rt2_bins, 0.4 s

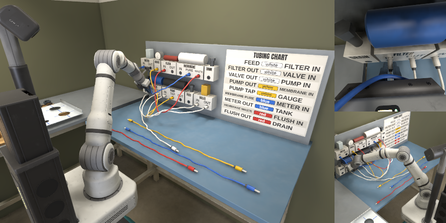R 676 329 93, 60 1 -80, 1 -100 -1, 13. Camera -255 -664 531, 68 61 -40, 66 -75 -2

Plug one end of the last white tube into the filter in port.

0 128 128 128 128 128 128 190
